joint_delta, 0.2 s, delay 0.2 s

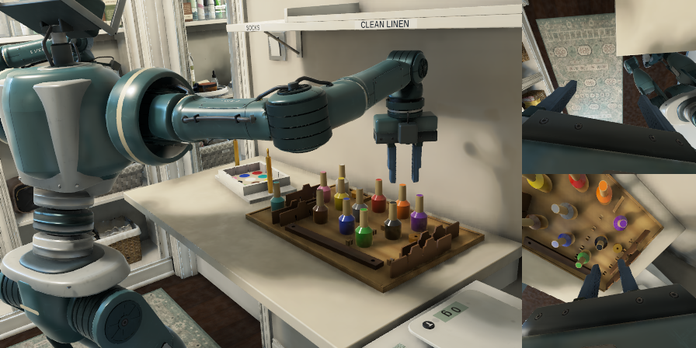R joints 70 101 -64 92 -86 95 -35, 309 -598 154, 2 0 -100, 45 -89 1, 32. L joints 144 74 -118 133 -63 99 -162, 290 282 231, 0 0 -100, -64 -77 0, 110. Torso joints 402. Base. Camera -594 -876 483, 78 53 -32, 54 -84 -8

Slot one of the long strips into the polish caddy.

R479479496440489484640500 B500500500
